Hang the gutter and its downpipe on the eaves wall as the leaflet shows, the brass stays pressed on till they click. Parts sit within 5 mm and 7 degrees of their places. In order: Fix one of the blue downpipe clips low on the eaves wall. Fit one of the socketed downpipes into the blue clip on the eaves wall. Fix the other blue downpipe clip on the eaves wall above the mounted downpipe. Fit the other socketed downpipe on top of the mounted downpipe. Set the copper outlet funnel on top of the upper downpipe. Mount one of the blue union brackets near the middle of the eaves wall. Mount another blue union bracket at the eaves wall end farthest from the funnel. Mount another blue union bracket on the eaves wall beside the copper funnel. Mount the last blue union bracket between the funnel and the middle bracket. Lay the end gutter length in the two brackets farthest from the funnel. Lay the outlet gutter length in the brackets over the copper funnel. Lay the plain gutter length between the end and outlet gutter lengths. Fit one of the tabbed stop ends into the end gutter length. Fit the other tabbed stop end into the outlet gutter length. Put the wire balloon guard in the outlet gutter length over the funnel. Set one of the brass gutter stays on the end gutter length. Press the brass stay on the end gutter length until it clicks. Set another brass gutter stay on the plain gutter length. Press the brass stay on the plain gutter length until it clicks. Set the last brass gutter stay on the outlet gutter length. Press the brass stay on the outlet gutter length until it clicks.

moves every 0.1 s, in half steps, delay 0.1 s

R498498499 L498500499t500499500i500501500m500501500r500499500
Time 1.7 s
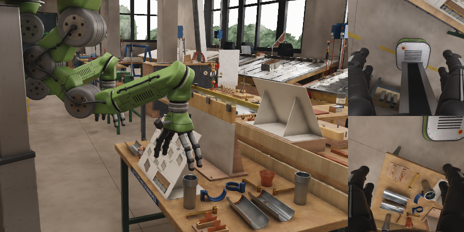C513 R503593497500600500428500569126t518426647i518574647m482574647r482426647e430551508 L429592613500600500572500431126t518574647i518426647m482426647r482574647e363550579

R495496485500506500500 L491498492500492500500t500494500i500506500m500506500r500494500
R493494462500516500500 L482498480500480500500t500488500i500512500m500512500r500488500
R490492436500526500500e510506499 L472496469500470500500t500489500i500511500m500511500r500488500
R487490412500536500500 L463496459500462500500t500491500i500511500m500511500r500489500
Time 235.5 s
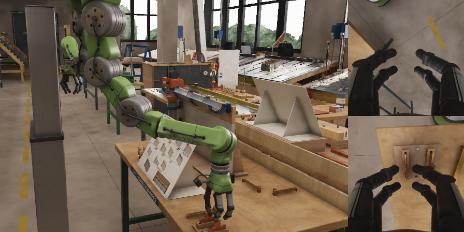C513 R538643503500600499463501593023t518481646i518519647m482519647r482481647e467562528 L357576715500600500403500523033t519524646i518475647m482476647r482524647e393536651

R499548496
R499552496
R499542498
R498524501
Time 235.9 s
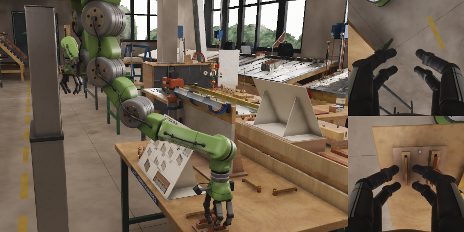C513 R538651503500600499462501592023t518481646i518519647m482519647r482481647e469563527 L357576715500600500403500523033t519524646i518475647m482476647r482524647e393536651

hold
hold
hold
hold
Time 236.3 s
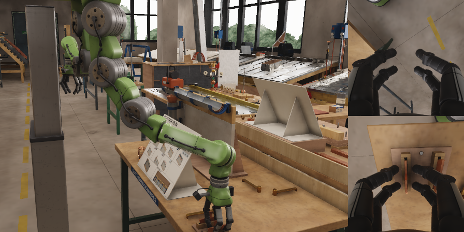C513 R538654503500600499462501592023t518481646i518519647m482519647r482481647e470563527 L357576715500600500403500523033t519524646i518475647m482476647r482524647e393536651

hold
Rt500505500i500494500m500495500r500505500
hold
Rt500505500i500494500m500495500r500506500
Rt500505500i500494500m500495500r500506500
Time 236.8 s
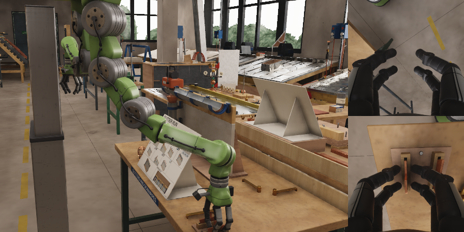C513 R538654503500600499462501592015t518484646i518516647m482516647r482484647e470563527 L357576715500600500403500523033t519524646i518475647m482476647r482524647e393536651

Rt500505500i500494500m500495500r500506500
Rt500505500i500494500m500495500r500506500
Rt500505500i500494500m500495500r500506500
Rt500505500m500495500r500505500
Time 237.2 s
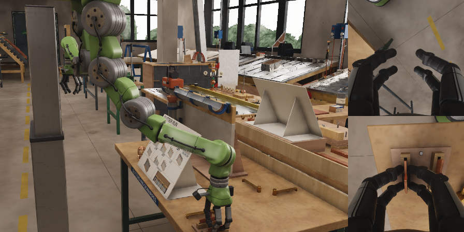C513 R538654503500600499462501592003t518490647i518509647m482511647r482491647e470563527 L357576715500600500403500523033t519524646i518475647m482476647r482524647e393536651

Rt500506497i500489495m500490496r500511495
Rt500521488i500468479m500470481r500531480
Rt500532476i500454460m500455463r500545461
Rt500535473i500451454m500452457r500548455
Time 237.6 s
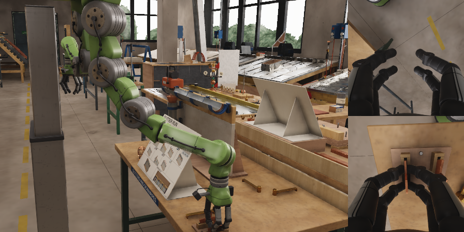C513 R538654503500600499462501592000t518493646i518507647m482508647r482494647e470563527 L357576715500600500403500523033t519524646i518475647m482476647r482524647e393536651

R499488498i500452455r500547456
R499468498m500453458
R499456498t500533475r500546457
R500454500
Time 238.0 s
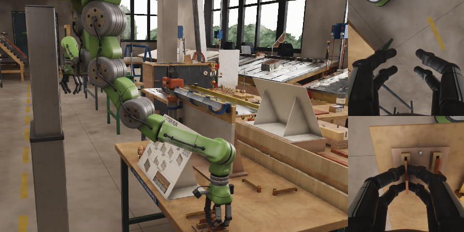C513 R538651503500600499462501592000t518494645i518507646m482508646r482495646e469563527 L357576715500600500403500523033t519524646i518475647m482476647r482524647e393536651

R498466501
R499484498
hold
hold
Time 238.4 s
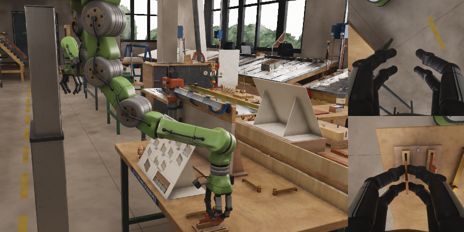C513 R537644503500600499462501592000t518494645i518507646m482507646r482495646e467563528 L357576715500600500403500523033t519524646i518475647m482476647r482524647e393536651

R498500501
R500488506500502500500
R503470516500504500500
R510454535500510500500
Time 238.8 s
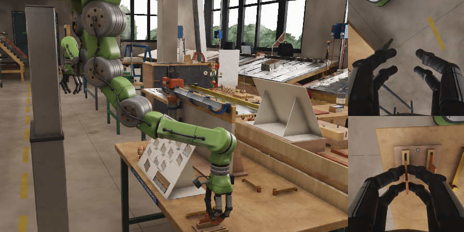C513 R538643503500600499463501593000t518494645i518507646m482507646r482495646e467562528 L357576715500600500403500523033t519524646i518475647m482476647r482524647e393536651

R515444558501518502500
R520440573501520504500
R522438581501516504500
R523436585501510504500
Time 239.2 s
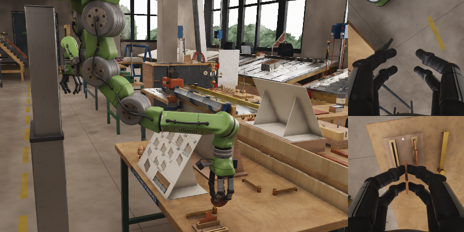C513 R541631515499600499473501596000t518494645i518507646m482507646r482495646e467561531 L357576715500600500403500523033t519524646i518475647m482476647r482524647e393536651

R522436583
R522436583502502501500
R520436584502498501500
R519436584502496501500
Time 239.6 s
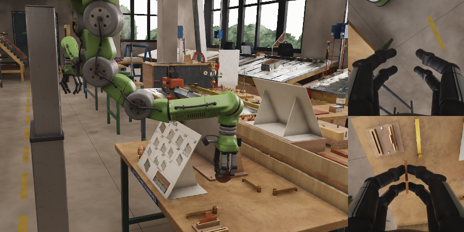C513 R546617534498600499478501598000t518494645i518507646m482507646r482495646e471557536 L357576715500600500403500523033t519524646i518475647m482476647r482524647e393536651

R515438585502496501500
R511438586502496499500
R507438588502494499500
R503440587502494501500e522464531 Le500502500
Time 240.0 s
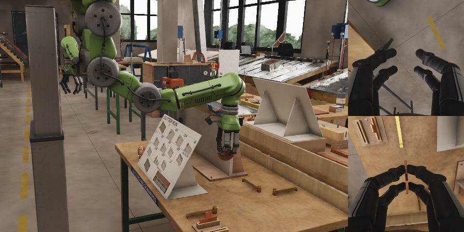C513 R550604553497600499475500597000t518494645i518507646m482507646r482495646e476552542 L357576715500600500403500523033t519524646i518475647m482476647r482524647e393536651

R499440588502494501500
R497440590502494499500
R495444589502494499500
R495444589502492499500
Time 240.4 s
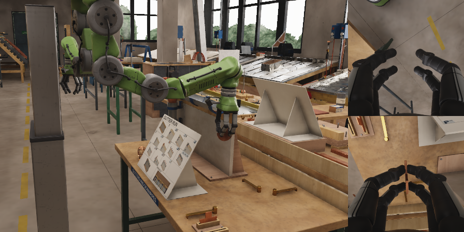C513 R551591573497600500471499596000t518494645i518507646m482507646r482495646e481545550 L357576715500600500403500523033t519524646i518475647m482476647r482524647e393536651

R493442590502492499500
R491442590504494499500
R491442590504494499500
R491444590502494499500
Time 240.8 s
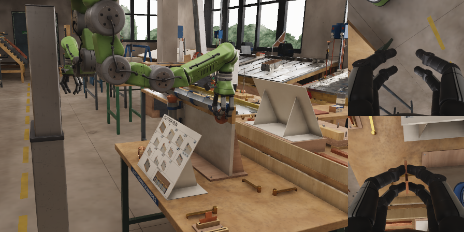C513 R550578593498600501466499594000t518494645i518507646m482507646r482495646e485537559 L357576715500600500403500523033t519524646i518475647m482476647r482524647e393536651

R491446590502494499500
R493448590
R494454585
R494472573504500501500
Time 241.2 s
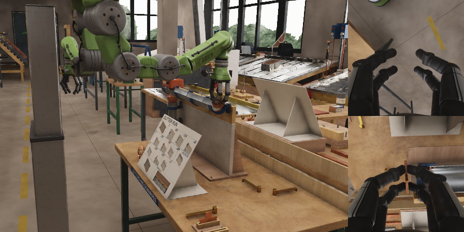C513 R549567614498600501462498592000t518494645i518507646m482507646r482495646e490527571 L357576715500600500403500523033t519524646i518475647m482476647r482524647e393536651

R497494553504502501500
R498516530
R498532509
R499532498
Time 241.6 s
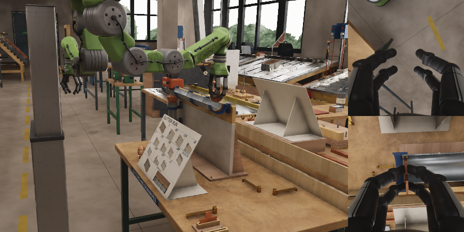C513 R549565627497600502463497593000t518494645i518507646m482507646r482495646e493524579 L357576715500600500403500523033t519524646i518475647m482476647r482524647e393536651

R499516496
hold
hold
Rm500453457r500546458
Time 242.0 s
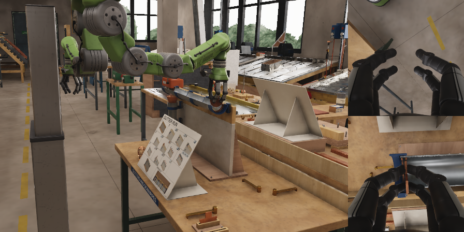C513 R549569627498600503463496593000t518494645i518507646m482507646r482495646e492527578 L357576715500600500403500523033t519524646i518475647m482476647r482524647e393536651

hold
R497496497
hold
hold
R499498496
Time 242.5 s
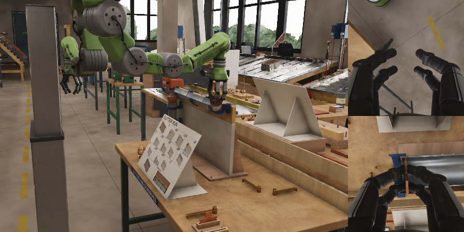C513 R548569628498600503463496593000t518494645i518507646m482507646r482495646e492527578 L357576715500600500403500523033t519524646i518475647m482476647r482524647e393536651

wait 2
R500502494
R502504491
R502502493
hold
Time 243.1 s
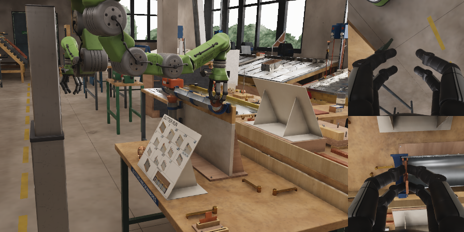C513 R549570627498600503463496593000t518494645i518507646m482507646r482495646e492528578 L357576715500600500403500523033t519524646i518475647m482476647r482524647e393536651

R499498496501502502500
hold
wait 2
R499500498
R498502499501498498500
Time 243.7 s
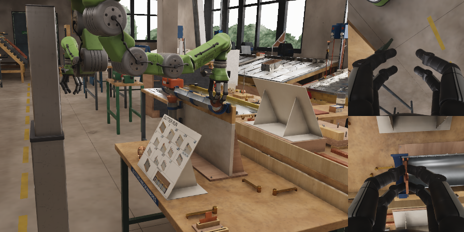C513 R549570627497600503464496593000t518494645i518507646m482507646r482495646e493528578 L357576715500600500403500523033t519524646i518475647m482476647r482524647e393536651

R497504497
R499508496
R499510496
R499510496t500533476i500451454r500546459
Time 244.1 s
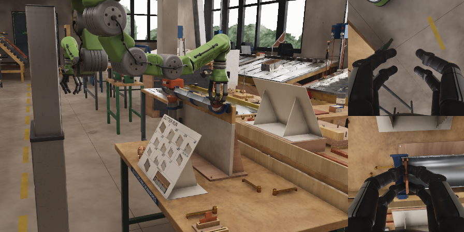C513 R549571627498600504463496593000t518494645i518507646m482507646r482495646e492529578 L357576715500600500403500523033t519524646i518475647m482476647r482524647e393536651

R499510496
R498510499
R498510499
R499510496
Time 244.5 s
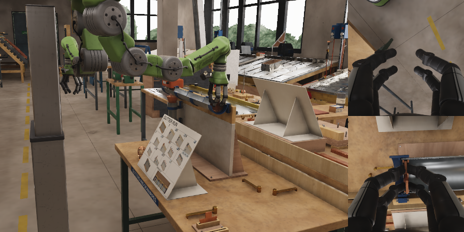C513 R549574627498600504463496593000t518494645i518507646m482507646r482495646e492530577 L357576715500600500403500523033t519524646i518475647m482476647r482524647e393536651

R499506496
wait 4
R499502496
hold
hold
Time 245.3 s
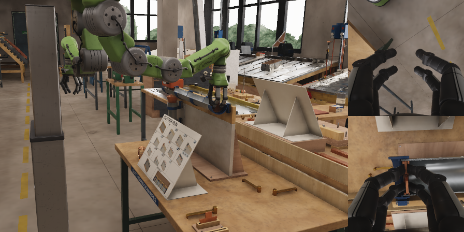C513 R549575627498600504463496593000t518494645i518507646m482507646r482495646e492531577 L357576715500600500403500523033t519524646i518475647m482476647r482524647e393536651

R499504496t500524485i500461471m500463473r500536474
Rt500508496i500487494m500487494r500512494
Rt500499500i500500501m500500501r500500501
R499502496t500499500i500501500m500501500r500499500
Rt500499500i500501500m500501500r500499500
R499498496t500499499i500501499m500501499r500499499
R499476498t500494500i500507499m500506499r500493499
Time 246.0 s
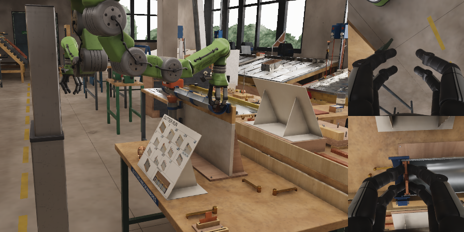C513 R549575627498600504463496593003t518491646i518509647m482510647r482492647e492531577 L357576715500600500403500523033t519524646i518475647m482476647r482524647e393536651

R499452496t500489501i500512499m500511500r500488500
R499444488t500491501i500510500m500509500r500490500
R498452478500502500500i500505501m500505501
R498474457498504501500t500499500i500501500r500498500
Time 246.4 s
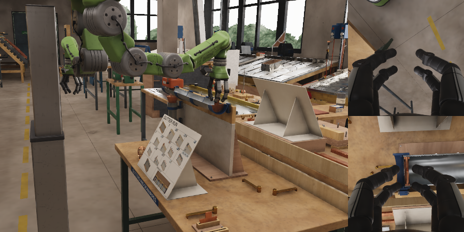C513 R549566626498600504463496593022t518481646i518519646m482519646r482482646e492527577 L357576715500600500403500523033t519524646i518475647m482476647r482524647e393536651

R500496435
R500520416498504501500m500499500
R501534406498506499500
R498544402496508499500
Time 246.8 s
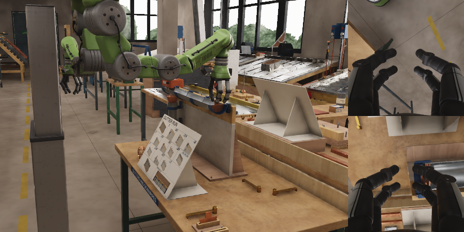C513 R549567611498600503466497594023t518481646i518519646m482519647r482481646e490529570 L357576715500600500403500523033t519524646i518475647m482476647r482524647e393536651

R495548406496508499500
R494552408498510499500
R492556409498514499500
R490558411498516499500
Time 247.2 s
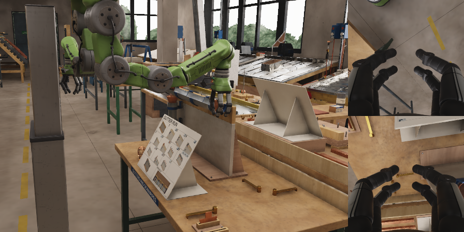C513 R548578590500600501473499596023t518481646i518519646m482519647r482481646e483539558 L357576715500600500403500523033t519524646i518475647m482476647r482524647e393536651

R489560412498518499500
R487562414497518497500
R483564415498516499500
R482564418499514498500
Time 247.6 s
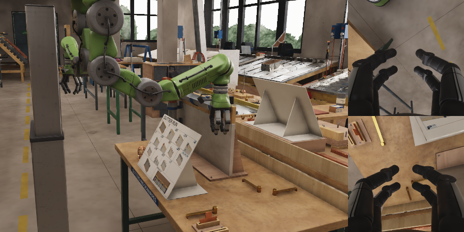C513 R545592572501600500486500599023t518481646i518519646m482519647r482481646e475549549 L357576715500600500403500523033t519524646i518475647m482476647r482524647e393536651

R482564418499510498500
R480566418
R480566418
R481566420498498501500
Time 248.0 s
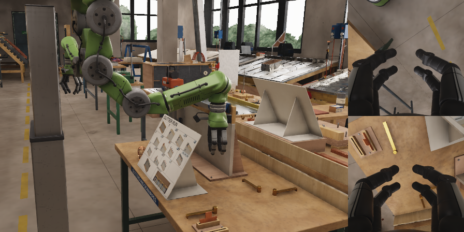C513 R541606554502600500492500600023t518481646i518519646m482519647r482481646e466558542 L357576715500600500403500523033t519524646i518475647m482476647r482524647e393536651

R479566421498492501500
R478566419498486501500
R478564419498482501500
R481564420498478501500
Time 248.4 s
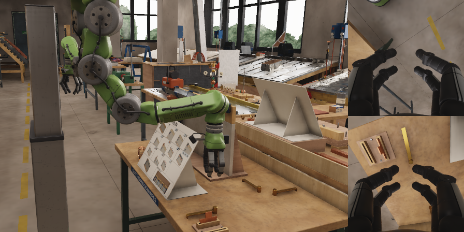C513 R536621536501600499484501599023t518481646i518519646m482519647r482481646e459562537 L357576715500600500403500523033t519524646i518475647m482476647r482524647e393536651

R483564420498476501500
R484562425499476502500
R486558437501478502500
R491552461500486500500
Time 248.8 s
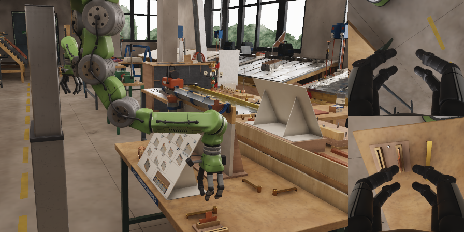C513 R532635520499600499467500594023t518481646i518519646m482519647r482481646e457565534 L357576715500600500403500523033t519524646i518475647m482476647r482524647e393536651

R495542483498494499500
R497524497
hold
R500500500500500500500
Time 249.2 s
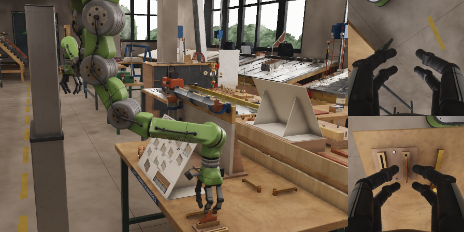C513 R531643516500600499462501593023t518481646i518519646m482519647r482481646e458566533 L357576715500600500403500523033t519524646i518475647m482476647r482524647e393536651

hold
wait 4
R500498500
hold
hold
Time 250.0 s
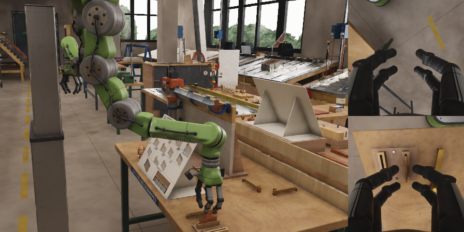C513 R531643517499600499462501593023t518481646i518519646m482519647r482481646e458566533 L357576715500600500403500523033t519524646i518475647m482476647r482524647e393536651

hold
R500524500
R502548501
R502552501
R502542499499500498500
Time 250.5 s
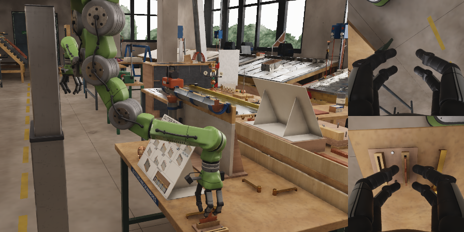C513 R531648517499600499462501593023t518481646i518519646m482519647r482481646e459566533 L357576715500600500403500523033t519524646i518475647m482476647r482524647e393536651

R499524498
hold
hold
hold
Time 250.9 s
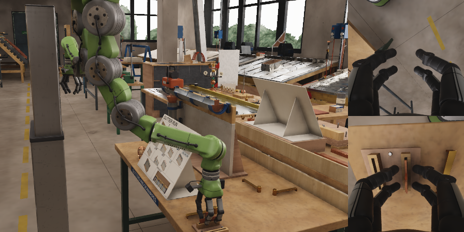C513 R532654517500600498462501593023t518481646i518519646m482519647r482481646e461566533 L357576715500600500403500523033t519524646i518475647m482476647r482524647e393536651

Rt500502500i500498500m500497500r500502500
Rt500505500i500496500m500495500r500504500
Ri500496500m500495500
Rt500505500i500496500m500495500r500504500
